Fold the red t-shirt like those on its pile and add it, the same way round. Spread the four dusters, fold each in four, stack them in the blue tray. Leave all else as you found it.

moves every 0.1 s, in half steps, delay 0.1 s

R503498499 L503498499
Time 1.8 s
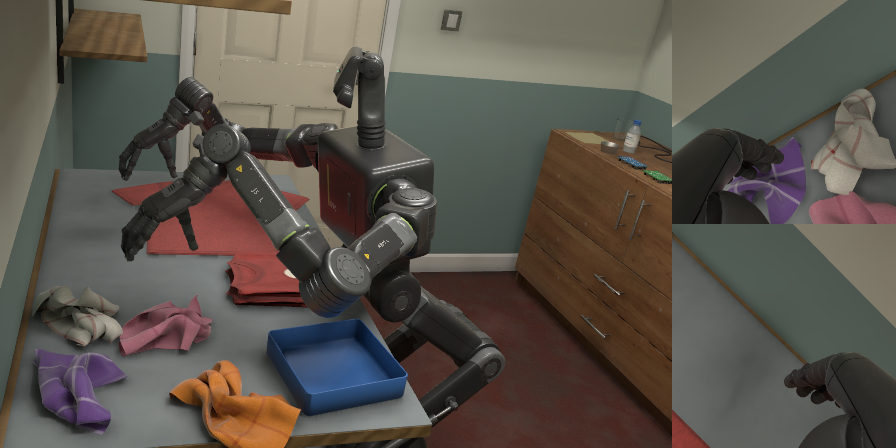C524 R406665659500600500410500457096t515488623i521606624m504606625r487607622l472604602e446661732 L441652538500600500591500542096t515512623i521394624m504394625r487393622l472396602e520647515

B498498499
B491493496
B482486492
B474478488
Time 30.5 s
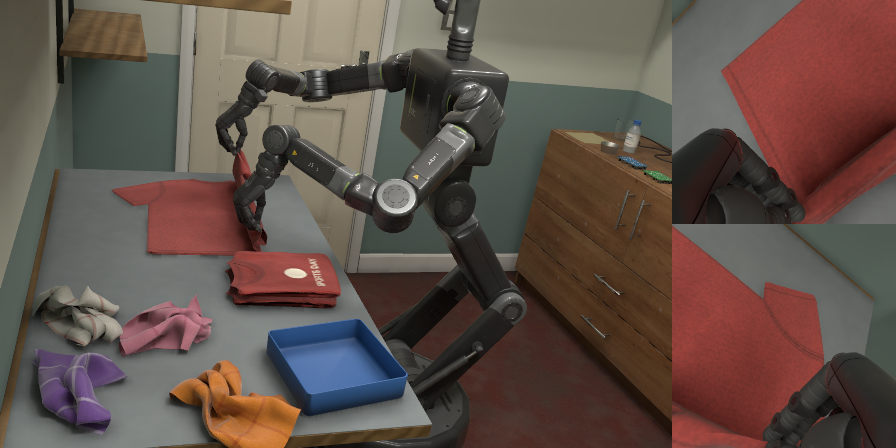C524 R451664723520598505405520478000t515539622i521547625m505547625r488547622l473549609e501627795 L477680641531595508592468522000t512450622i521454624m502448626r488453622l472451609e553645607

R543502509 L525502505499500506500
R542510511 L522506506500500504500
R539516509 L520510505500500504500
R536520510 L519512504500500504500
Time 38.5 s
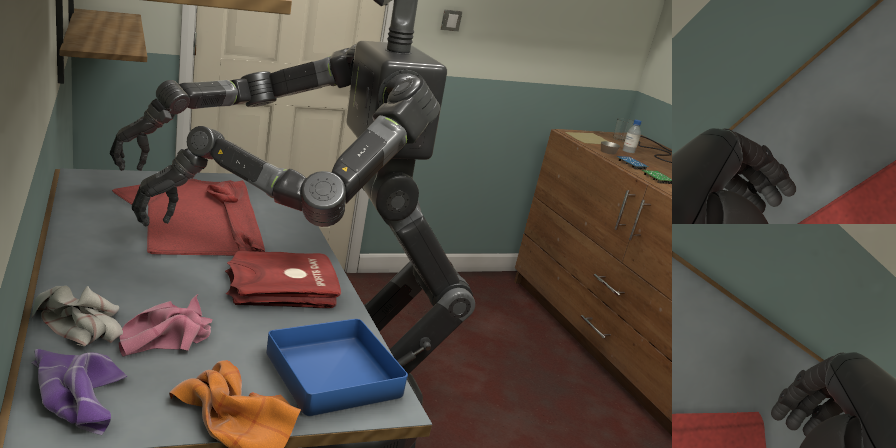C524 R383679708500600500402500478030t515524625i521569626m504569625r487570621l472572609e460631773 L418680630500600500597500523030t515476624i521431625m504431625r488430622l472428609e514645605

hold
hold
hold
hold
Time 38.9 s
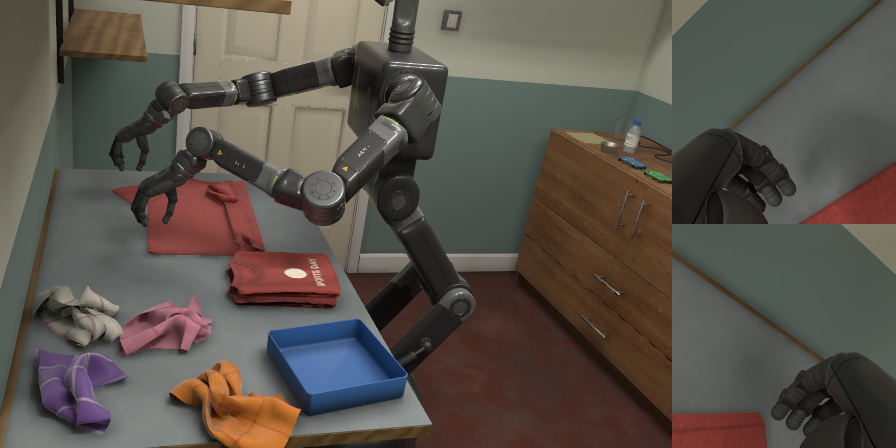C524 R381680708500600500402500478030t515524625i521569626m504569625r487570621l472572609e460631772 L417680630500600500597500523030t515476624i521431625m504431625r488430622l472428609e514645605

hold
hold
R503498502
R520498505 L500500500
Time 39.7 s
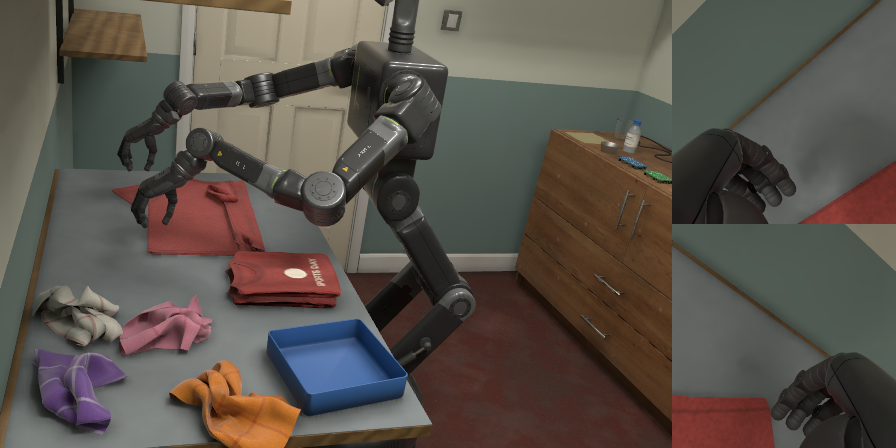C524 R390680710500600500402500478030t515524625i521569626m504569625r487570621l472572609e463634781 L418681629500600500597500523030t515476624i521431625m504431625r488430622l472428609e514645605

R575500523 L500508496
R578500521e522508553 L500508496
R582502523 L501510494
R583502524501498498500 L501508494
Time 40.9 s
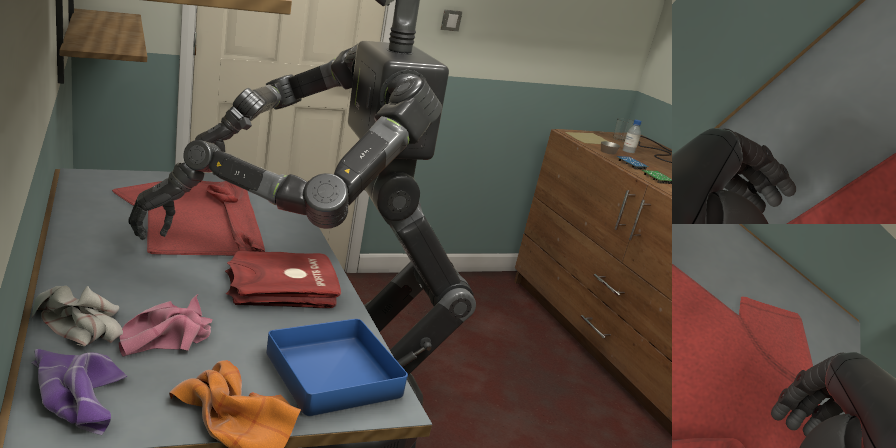C524 R435681723500600500403500477030t515524625i521569626m504569625r487570621l472572609e477638807 L417687626500600500597500523030t515476624i521431625m504431625r488430622l472428609e515647605

R512500503 L503500499
hold
hold
hold
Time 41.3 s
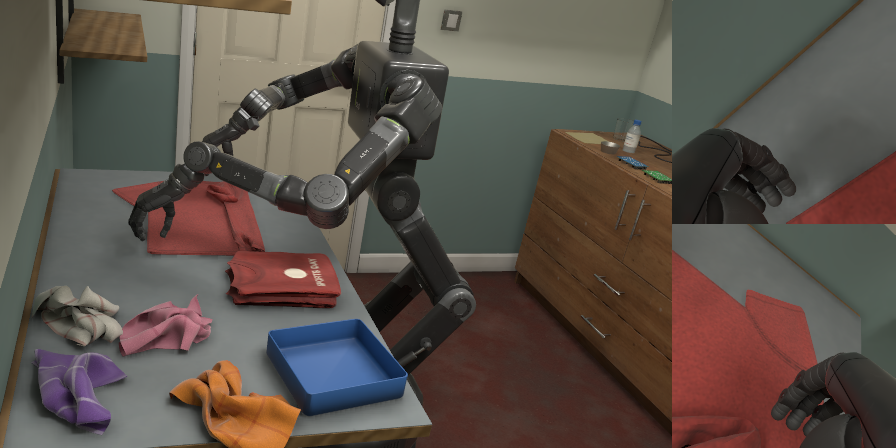C524 R437681724500600500403500477030t515524625i521569626m504569625r487570621l472572609e478638807 L417688626500600500597500523030t515476624i521431625m504431625r488430622l472428609e515647605

R503498502500492500500
R506498501500482500500
R506498501499476502500
R504498500499474502500
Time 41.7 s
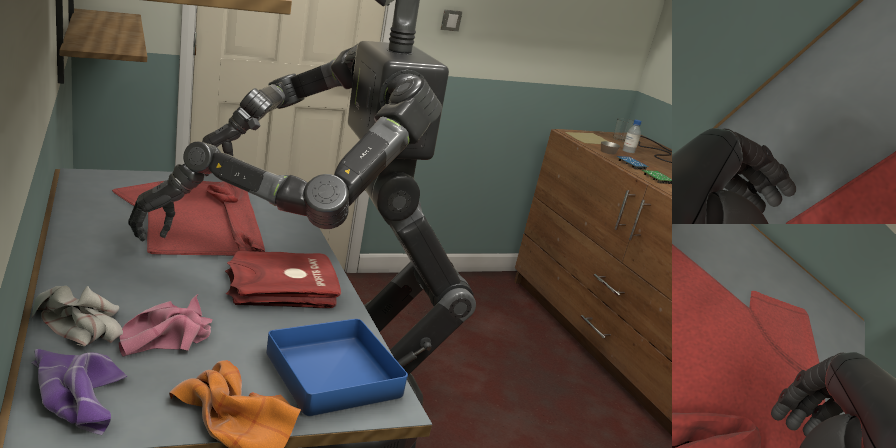C524 R437682724500600500404500472030t515524625i521569626m504569625r487570621l472572609e478638808 L417688626500600500597500523030t515476624i521431625m504431625r488430622l472428609e515647605

R505500503500472500500
R505500503500468500500
R505502503500466500500
R506502501500466500500
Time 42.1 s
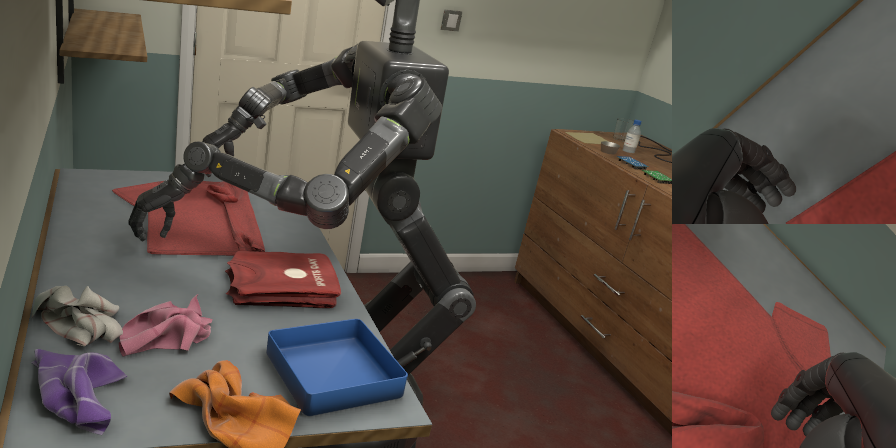C524 R438682724500600500413500450030t515524625i521569626m504569625r487570621l472572609e480634814 L417688626500600500597500523030t515476624i521431625m504431625r488430622l472428609e515647605

R506502501500466500500
R504502500497462501500
R504504500498462499500
R506506501500462500500e497476510
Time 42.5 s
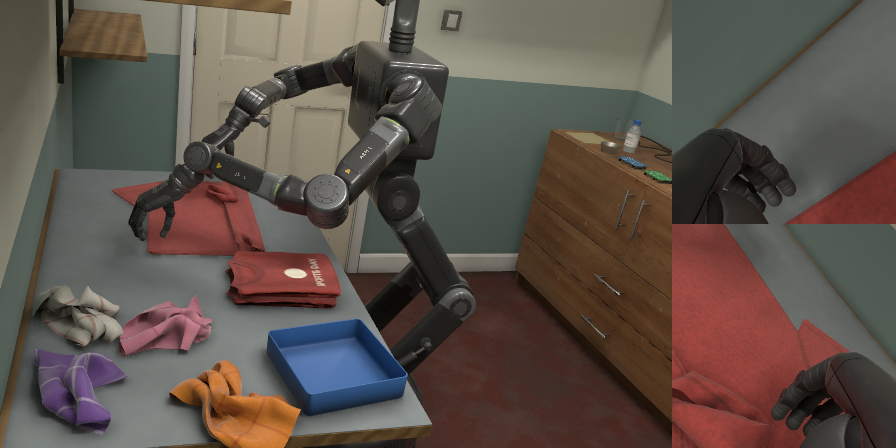C524 R439683724500600500429500430030t515524625i521569626m504569625r487570621l472572609e481630817 L417688626500600500597500523030t515476624i521431625m504431625r488430622l472428609e515647605

R506506501500460500500
R503506502500460500500
R502508501500462500500
R502508501499462502500
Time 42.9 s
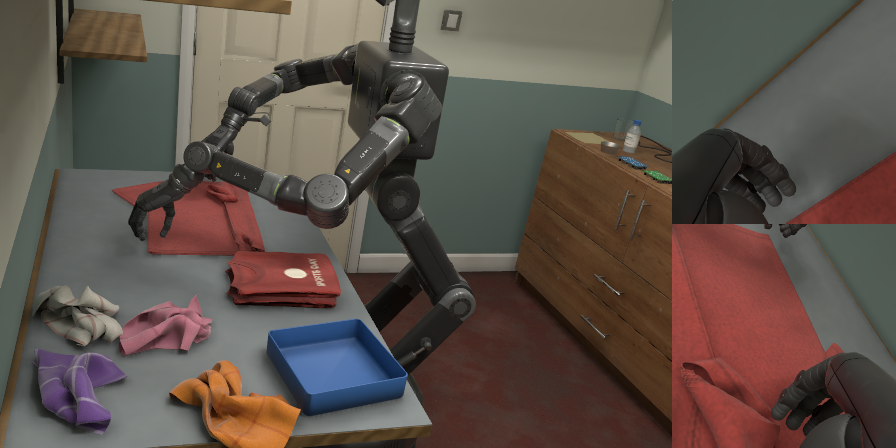C524 R440685725500600500451500413030t515524625i521569626m504569625r487570621l472572609e480627818 L417688626500600500597500523030t515476624i521431625m504431625r488430622l472428609e515647605

R503508499499464502500
R503508499500464500500
R503510499500466500500
R503512499500468500500
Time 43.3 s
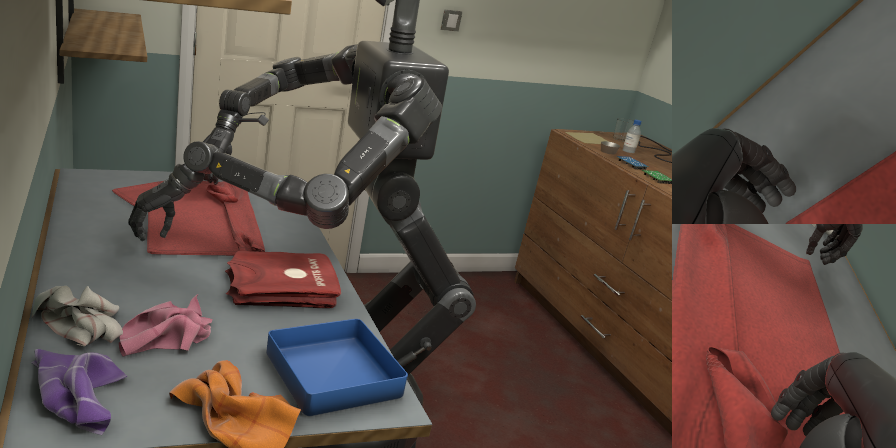C524 R440687725500600500474500403030t515524625i521569626m504569625r487570621l472572609e478626816 L417688626500600500597500523030t515476624i521431625m504431625r488430622l472428609e515647605

R502516501500470500500
R502518501500472500500
R503518499500474500500
R503514499500478500500
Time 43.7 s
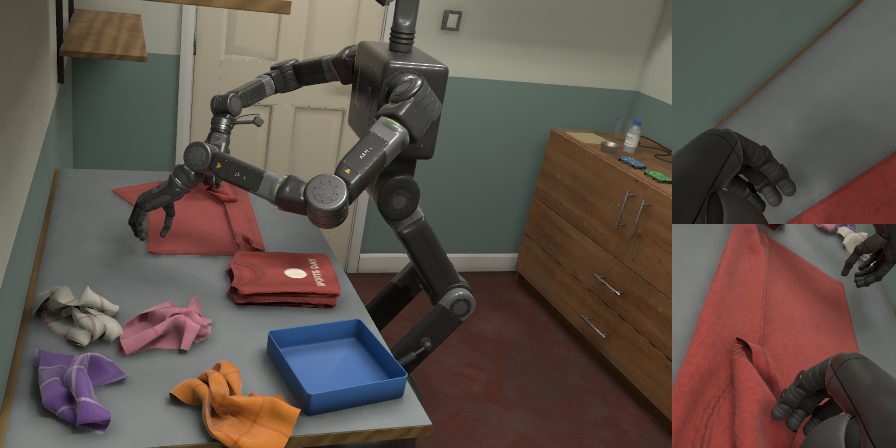C524 R440690725500600500492500400030t515524625i521569626m504569625r487570621l472572609e477627814 L417688626500600500597500523030t515476624i521431625m504431625r488430622l472428609e515647605

R502508501
R503502499500496500500
hold
hold
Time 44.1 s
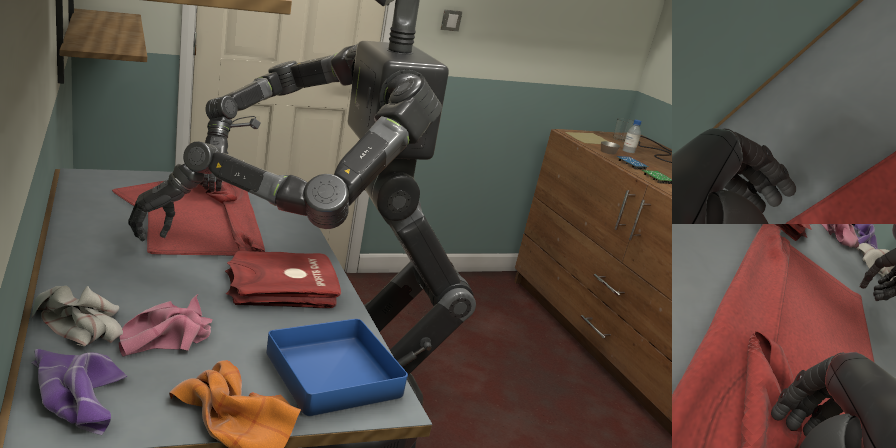C524 R440692725500600500502500400030t515524625i521569626m504569625r487570621l472572609e477629813 L417688626500600500597500523030t515476624i521431625m504431625r488430622l472428609e515647605

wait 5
Rt500507500i500493500m500495500r500496500l500495500
hold
Ri500493499m500495500r500496500l500495500
Rt500505499i500493499m500495500r500496500l500495500
Rt500505500i500494500m500495500r500496500l500495500
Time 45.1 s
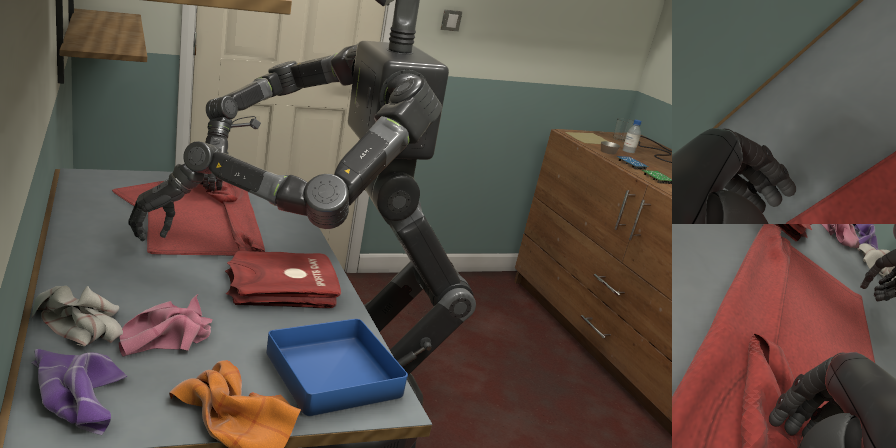C524 R440692725500600500502500400017t515531625i521562625m504564625r487566621l472566609e477629813 L417688626500600500597500523030t515476624i521431625m504431625r488430622l472428609e515647605

Rm500495500r500496500l500495500
Rt500504500i500495500m500495500r500496500l500495500
Rt500505500i500494500m500495500r500496500l500495500
Rt500505500i500494500m500495500r500496500l501495500
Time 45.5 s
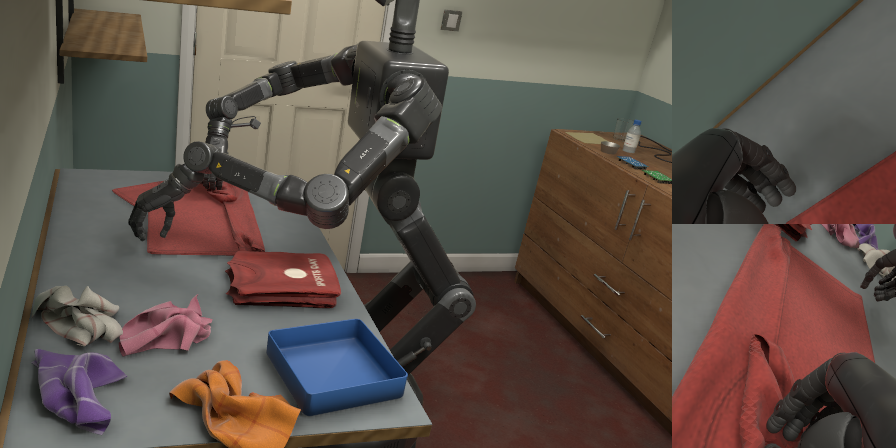C524 R440692725500600500502500400006t515536625i521556626m504558625r487561621l472560609e477629813 L417688626500600500597500523030t515476624i521431625m504431625r488430622l472428609e515647605

Rt500505500i500494499m500495500r500496500l501495500
Rt500505500i500494498m500495500r500496500l500495500
Rt500506500m500495500r500496500l500495500
Rt500506500m500495500r500496500l500495500
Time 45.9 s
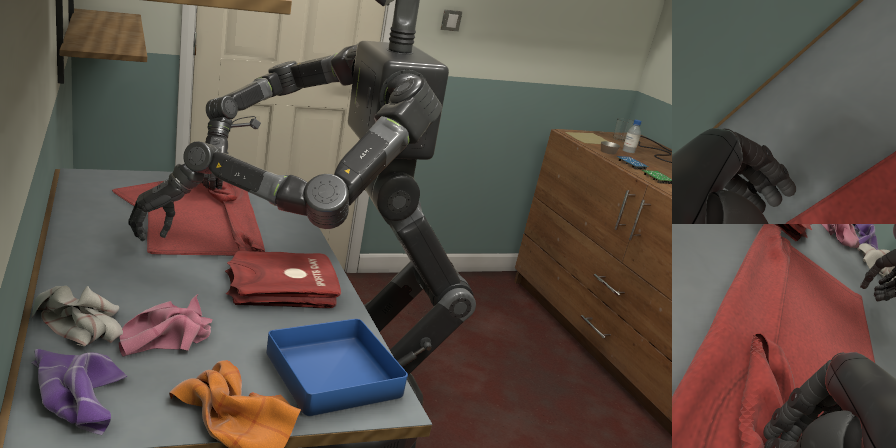C524 R440692725500600500502500400000t515540625i522550625m504553626r487556621l472554609e477629813 L417688626500600500597500523030t515476624i521431625m504431625r488430622l472428609e515647605

Rt500506499i499498499m500497499r500495500l500496500
Rt502517493i498491497m500496498r500493500
Rt504534484i497481492m501490495
Rt506543476i497475487m501487493
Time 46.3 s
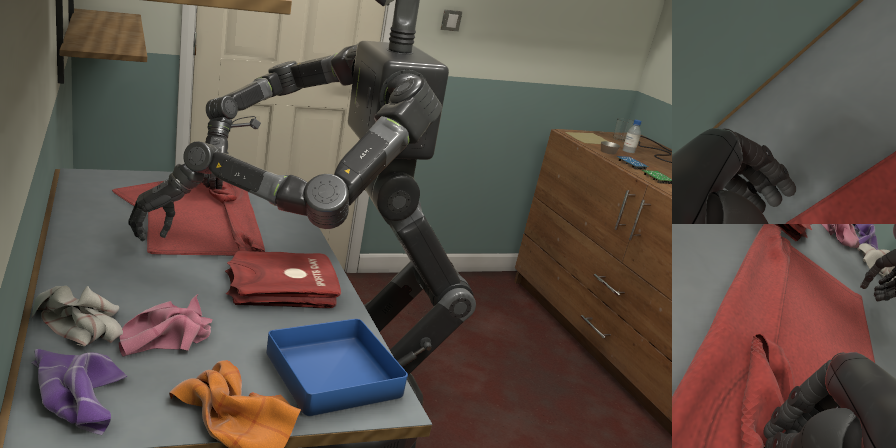C524 R440692725500600500502500400000t514544625i521552626m504549626r487549622l472549609e477629813 L417688626500600500597500523030t515476624i521431625m504431625r488430622l472428609e515647605

Ri497475487
hold
Rt507537478
hold
hold
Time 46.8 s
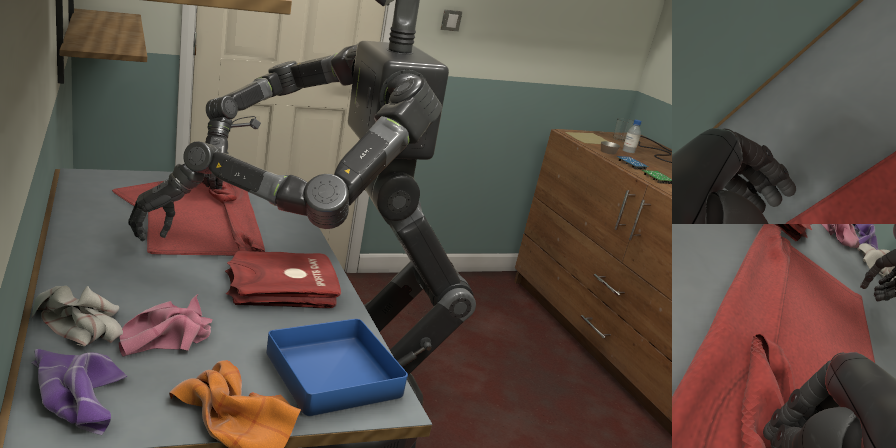C524 R440692725500600500502500400000t513549624i522551626m504549626r487547621l472549609e477629813 L417688626500600500597500523030t515476624i521431625m504431625r488430622l472428609e515647605

R497492498500502500500
R493486496500504500500
R490482494499506502500
R488480493501508503500
R489480496502508501500
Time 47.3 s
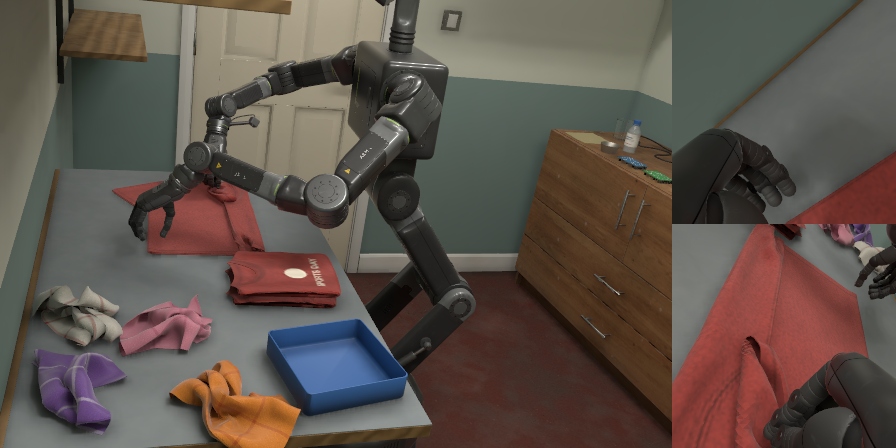C524 R438690724500600499499499400000t513549624i522551626m504549626r487547621l472549609e476628812 L417688626500600500597500523030t515476624i521431625m504431625r488430622l472428609e515647605

R491482495500506500500
R495490497
R498494499t502495501i499500500m500501500r500504500l500504500
hold
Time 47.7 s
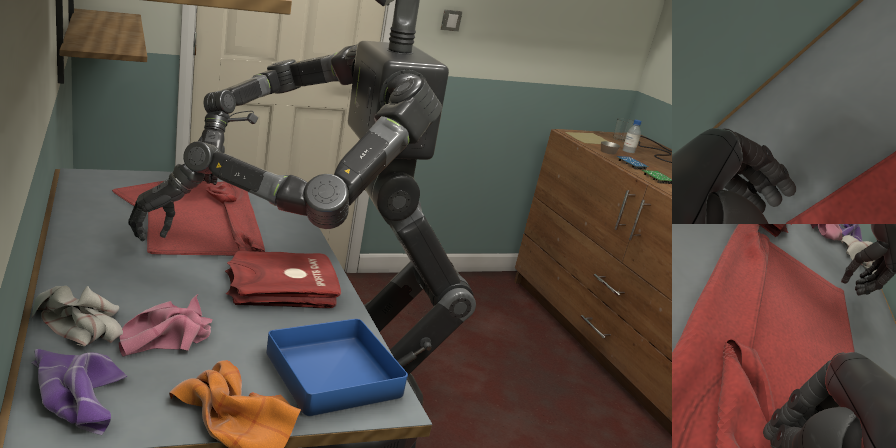C524 R436688723500600500496500400000t513549624i522551626m504549626r487547621l472549609e475627812 L417688626500600500597500523030t515476624i521431625m504431625r488430622l472428609e515647605

Rt501495500i500499500m499501500
hold
Rt500502498i500498499m500500499
Rt501502499
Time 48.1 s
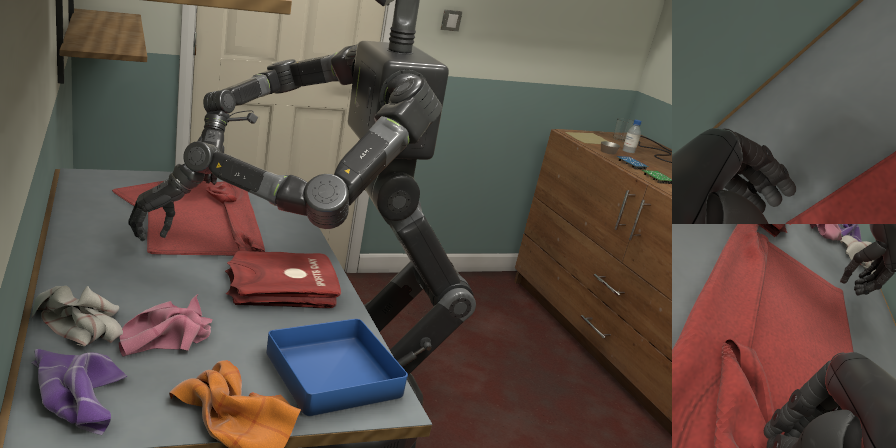C524 R436687723500600500496500400000t514542624i522551626m503550626r487551621l472553609e475627812 L417688626500600500597500523030t515476624i521431625m504431625r488430622l472428609e515647605

Rt501503499
Rt501504499m500499500
hold
Rt501504499
Rt501503499i501501500
hold
Rt501502499i501502500
hold
R503498499t501501499i500503501m500501500r500501500l500501500
R507500500t501494500i501511503m500507500r500507501l499507501
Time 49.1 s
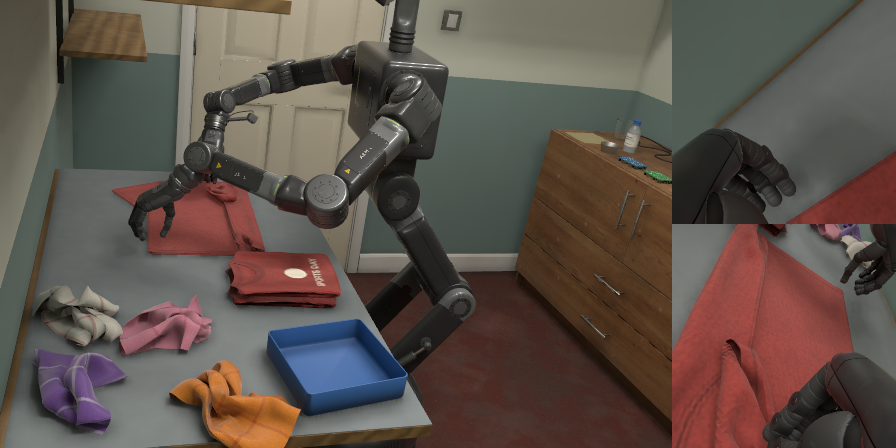C524 R436687723500600500496500400000t513541624i522549625m504550626r487551621l472553609e475627812 L417688626500600500597500523030t515476624i521431625m504431625r488430622l472428609e515647605

R511502502t501486500i502516502m499517502r500511500l500514500
R510504503t501484500i500514500m501512499r500515500l501516500
R510504503502502501500t500488500i499513499m501511499l502508499
R511502502i498507499m501505499r500507500l501506500
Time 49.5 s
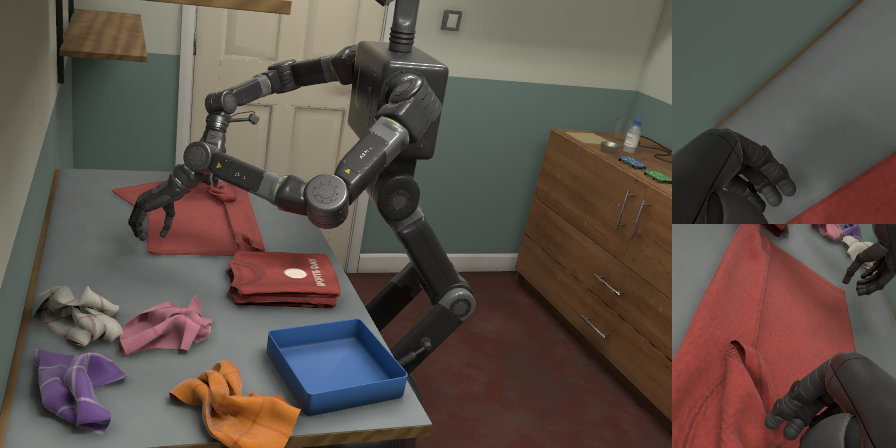C524 R437688724500600500496500400021t514528624i523563627m504564626r487564621l472568610e476627813 L417688626500600500597500523030t515476624i521431625m504431625r488430622l472428609e515647605

R511504502i499504499r500503500
R510508503t501500500
R508510502i500499499
R508510502t501501501
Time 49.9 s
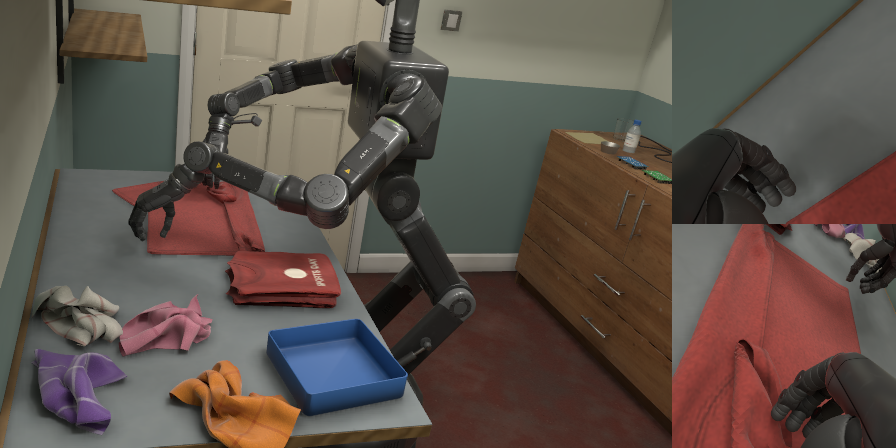C524 R439690724499600500495500400029t514524624i521569625m504568625r487569622l473571610e477628813 L417688626500600500597500523030t515476624i521431625m504431625r488430622l472428609e515647605

R508510502
R508512502
R508510502
hold
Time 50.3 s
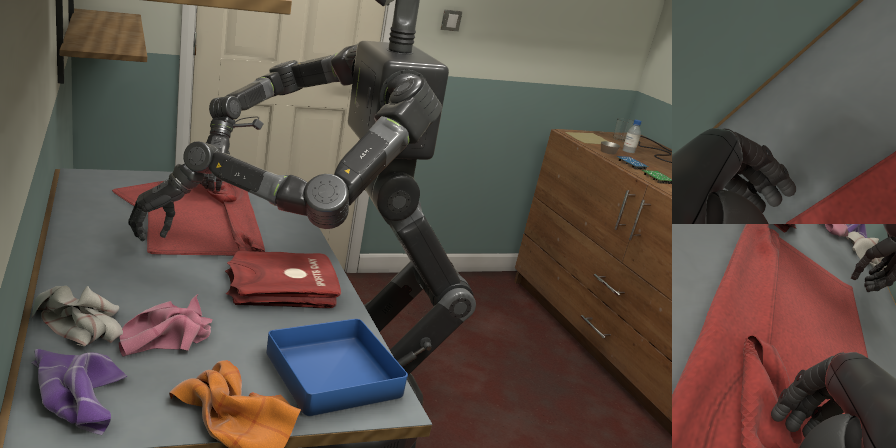C524 R440692724499600500495500400028t515525625i521568625m504568625r487569622l473571610e477629814 L417688626500600500597500523030t515476624i521431625m504431625r488430622l472428609e515647605

hold
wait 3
R501500498
R501502498
R503504499
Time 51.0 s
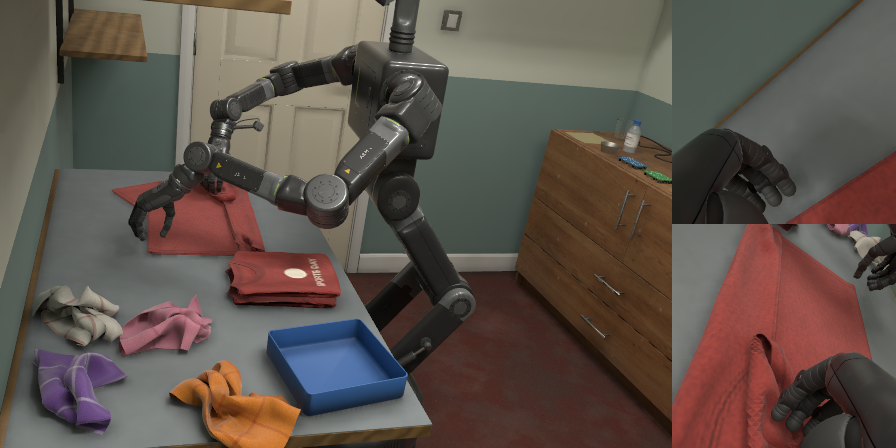C524 R440693724499600500495500400028t515525625i521568625m504568625r487569622l473571610e478629814 L417688626500600500597500523030t515476624i521431625m504431625r488430622l472428609e515647605

R502504501
R502504501
R503504499
hold
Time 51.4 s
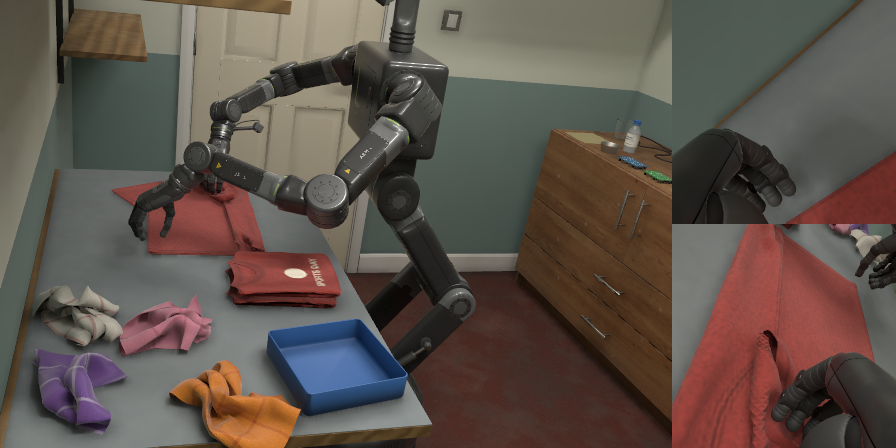C524 R440694725499600500495500400028t515525625i521568625m504568625r487569622l473571610e478629814 L417688626500600500597500523030t515476624i521431625m504431625r488430622l472428609e515647605

R503502499
Ri500501501
hold
Ri499501501m500501500
hold
Ri500502500
Ri500502500
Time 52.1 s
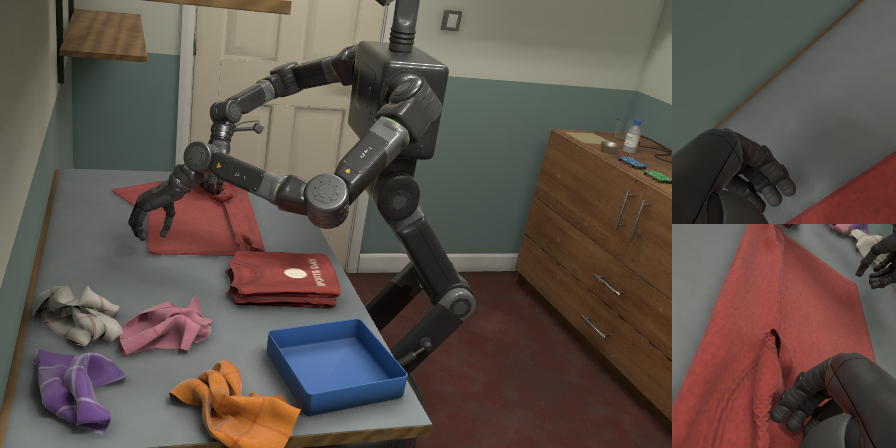C524 R441695725499600500495500400028t515525625i521568625m504568625r487569622l473571610e478630813 L417688626500600500597500523030t515476624i521431625m504431625r488430622l472428609e515647605

Rt500503500i500497500m500498500r500498500l500498500
R502502501t500506500i500495500m500496500r500495500l500495500
Ri500495500m500496500
R502502501t500506499i500493499m500495500r500495500l500495500
R502504501501500498500t500506499m500495500r500495500l500494500
Rt500505500i500494500m500495500r500495500l500494500
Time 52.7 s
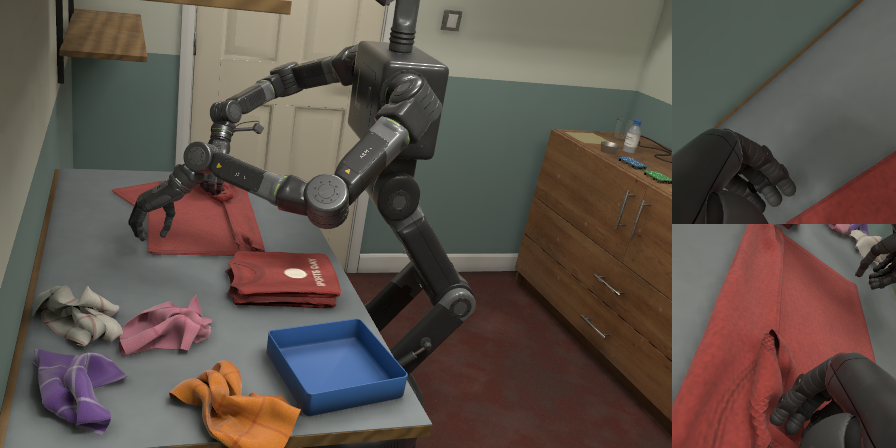C524 R441695724499600500495500400016t515532624i521562626m504564625r487563622l473565610e478630813 L417688626500600500597500523030t515476624i521431625m504431625r488430622l472428609e515647605

Ri500495500m500495500r500495500l500494500
Rt500503500i500494500m500495500r500495500l500494500
Rt500505500i500493499m500495500r500495500l500494500
Rt500505500i500493500m500495500r500495500l500494500
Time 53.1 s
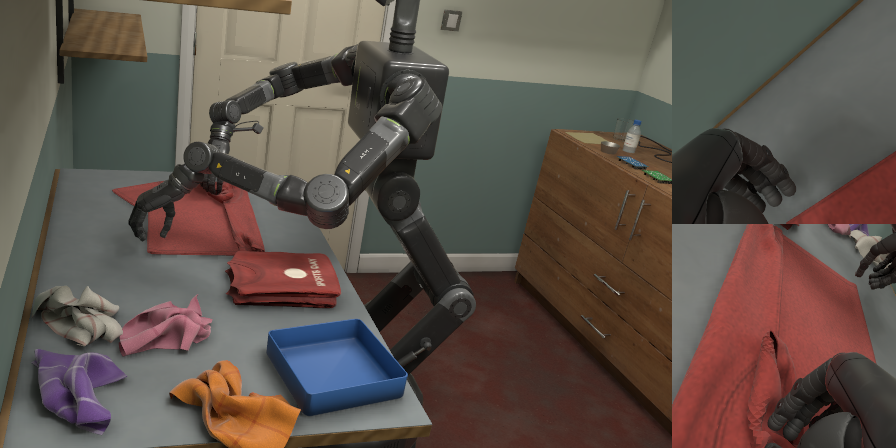C524 R440695724500600500495500400008t515535625i521559626m504559626r487558622l472558610e477630813 L417688626500600500597500523030t515476624i521431625m504431625r488430622l472428609e515647605

Rt500505500i500493499m500494500r500495500l500494500
Rt500506500i500492499m500494500r500495500l500494499
Rt500507499i500495498m500494499r500494500
Rt500506499i500496499m500493499
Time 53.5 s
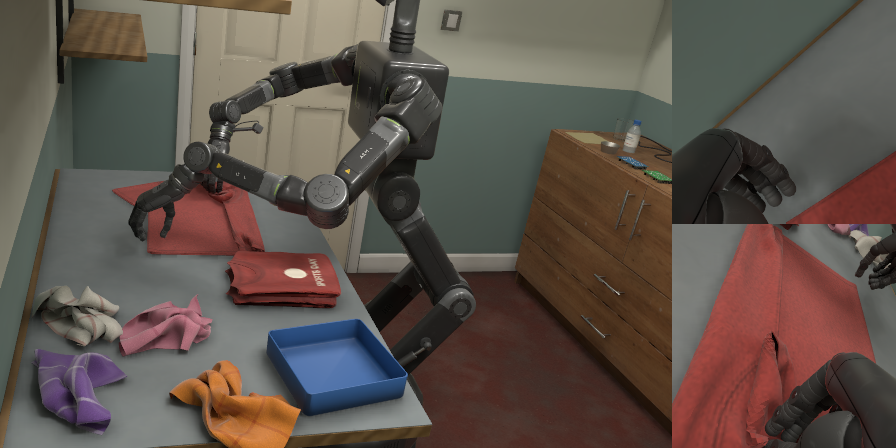C524 R440695724500600500495500400001t515538626i521553626m504554626r487551622l472550609e477630813 L417688626500600500597500523030t515476624i521431625m504431625r488430622l472428609e515647605

Rt501517493i499490496m500494497
Rt503532485i498481492m501491495
Rt506544475i497474488m501488493
hold
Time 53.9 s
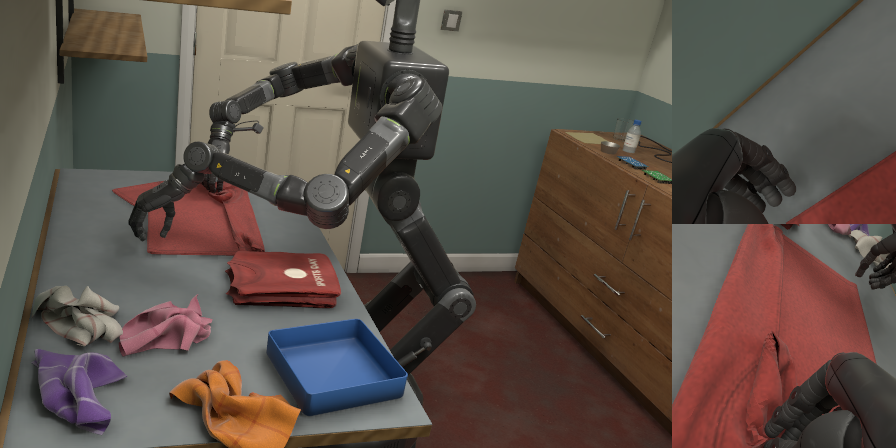C524 R440695724500600500495500400000t515539625i521553626m504552626r487547622l472549609e478630813 L417688626500600500597500523030t515476624i521431625m504431625r488430622l472428609e515647605

hold
R502502501t505544475
Ri497475487
Rt506542476
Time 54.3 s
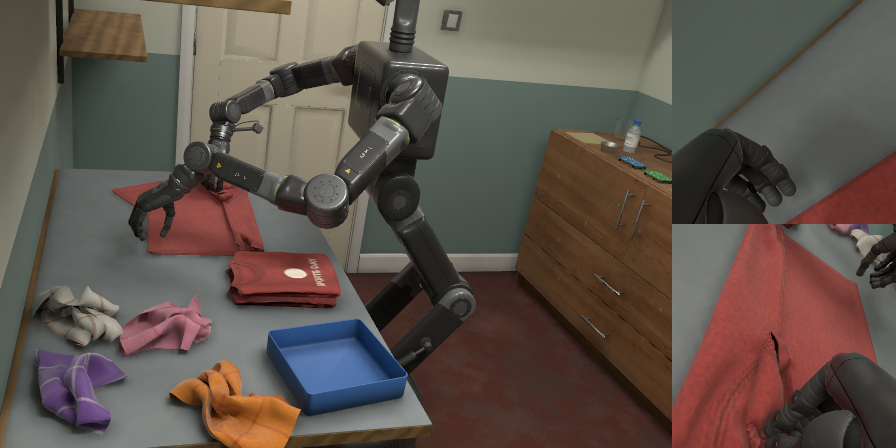C524 R441695724500600500495500400000t515542625i522552626m502548624r487547622l472549609e478630813 L417688626500600500597500523030t515476624i521431625m504431625r488430622l472428609e515647605

Ri497474487
R502504501
hold
R503502499
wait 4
